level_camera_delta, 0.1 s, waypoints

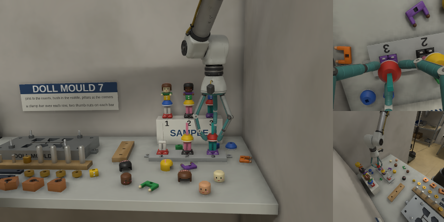R 147 272 889, -1 100 0, -69 -1 72, 37, tips 0 -23 199, 22 13 199, -23 13 199. Base. Camera 344, -1 20 98, 100 3 0

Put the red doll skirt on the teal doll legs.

R501502500500500499486t500501500i497499500m503499500 B500500500
